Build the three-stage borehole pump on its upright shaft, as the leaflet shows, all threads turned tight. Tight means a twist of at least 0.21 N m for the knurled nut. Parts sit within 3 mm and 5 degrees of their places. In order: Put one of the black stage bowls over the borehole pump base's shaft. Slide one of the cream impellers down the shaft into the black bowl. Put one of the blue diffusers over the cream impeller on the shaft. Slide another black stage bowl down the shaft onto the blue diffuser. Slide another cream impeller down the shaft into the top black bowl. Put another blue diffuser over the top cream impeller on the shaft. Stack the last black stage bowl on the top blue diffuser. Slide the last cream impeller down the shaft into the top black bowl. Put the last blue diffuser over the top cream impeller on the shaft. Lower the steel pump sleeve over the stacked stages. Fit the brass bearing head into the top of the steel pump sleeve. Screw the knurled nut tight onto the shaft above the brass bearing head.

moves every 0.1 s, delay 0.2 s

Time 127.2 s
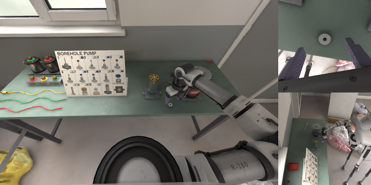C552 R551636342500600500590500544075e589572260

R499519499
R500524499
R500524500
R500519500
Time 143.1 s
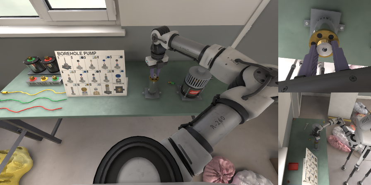C552 R524608368500600500596500527026e573548292

R499500501500554501500e501504501
R499500501500554501500
R499500501500553501500e499496499
R499500500501553500500e501503500
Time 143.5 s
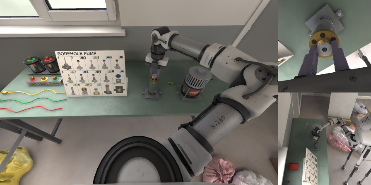C552 R524608368500600500587500451026e573548292

R499500500501553500500
R499500500500553501500e499496499
R499500500500553501500e501504501
R500500500500553501500
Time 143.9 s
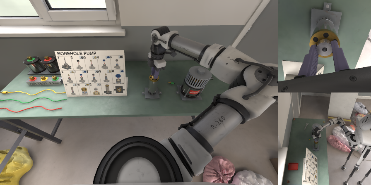C552 R524608368500600501527501404026e573547292

R500500500500548501500e499496499
R500500500500529500500
R499500500500510500500
hold
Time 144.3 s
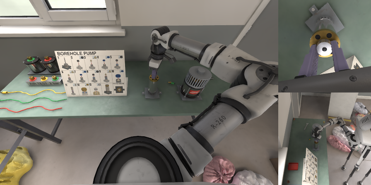C552 R524608368500600501453501412025e572546292

hold
R500500500500500500512
hold
hold
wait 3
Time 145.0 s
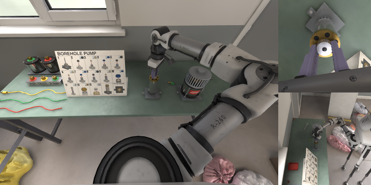C552 R524608368500600501445501417025e572546292

R500500500500495500500
R500500500500476500500
R500500500500457500500
R500500500500449500500
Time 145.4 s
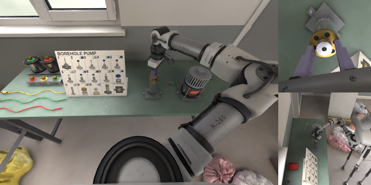C552 R523608368500600501447501415037e572546292

R500500500500448500500
R500500500500448499500
R500500500500447499500
R500500500500447500500e503516503
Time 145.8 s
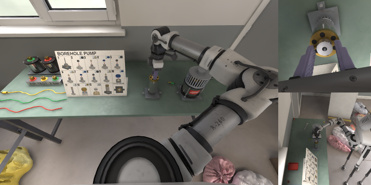C552 R523608368499600501514501401037e574551292

R500500500501448500500
R500501500500448499500
R500500500500447499500
R500500500500447500500
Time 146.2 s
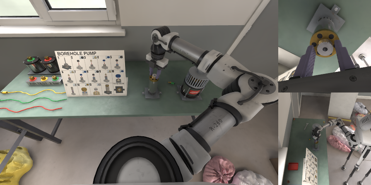C552 R523608368499600501580501440037e575557293

R501500500500448500500
R501500500500448500500
R500500500500447500500
R499500500501447500500
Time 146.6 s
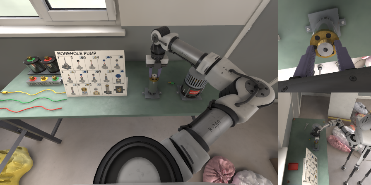C552 R523608368499600500599500514037e575561294

R500500500501447499500
R501500500500448499500
R500501500500448500500
R499501500500447500500e500497499
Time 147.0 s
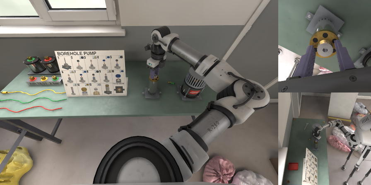C552 R523608368500600501560499580037e576564295

R500500500500447499500
R500499500500447499500
R500500500500448500500
R500500500500448500500
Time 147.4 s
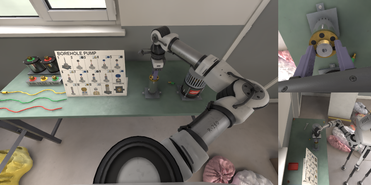C552 R523608368500600501486499599037e575564295

R500500500500447500500e500499500
R500500500500447499500e499489499
R500500500500448499500
R500500500500447500500
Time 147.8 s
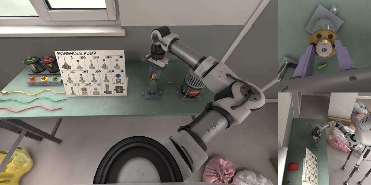C552 R523608368499600501420499560037e576566295

R500500500500452500500
R500500500500471500500
hold
hold
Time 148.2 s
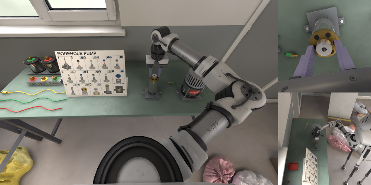C552 R523608368499600501401499488037e576566295

R500500500500500500463
hold
hold
hold
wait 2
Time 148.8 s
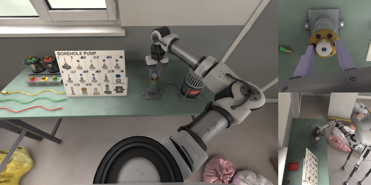C552 R523608368499600500402499480037e576566295

hold
R499500500500514500500
R499500500500535500500
R499500500500548500500
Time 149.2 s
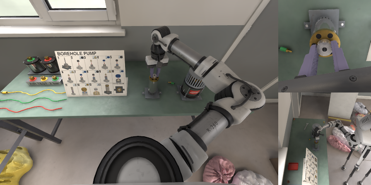C552 R524608368499600501402500480025e575566295

R499500500500552501500
R499500500500553501500
R499500500500554501500
R498500500500554501500
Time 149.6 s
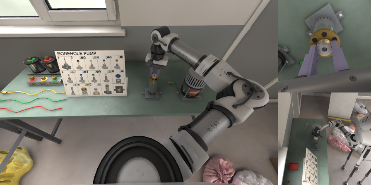C552 R524608368500600501409499540025e575563295

R498500500500553501500
R498500501500553501500
R498500501500553501500
R498500501501553501500
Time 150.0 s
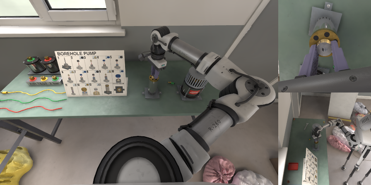C552 R524608368500600500464500593025e575559294

R498500501501553501500
R498500501501553501500
R498500501501554501500
R498500502501554501500
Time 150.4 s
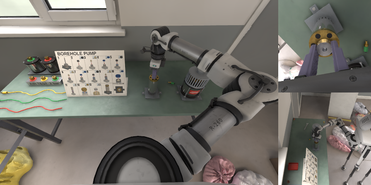C552 R524608368500600500541500591025e574555293

R498500502501553501500
R498500502501553501500
R499500502501553501500e499494498
R499500502501553501500e501501499
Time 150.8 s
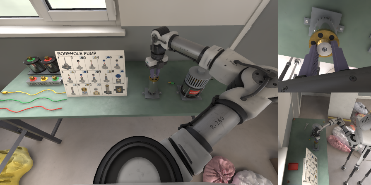C552 R524609368500600500593500536025e573550293

R499500502501553501500
R499500502501553501500e500499499
R499500502501554501500e502504500
R499500502501554501500
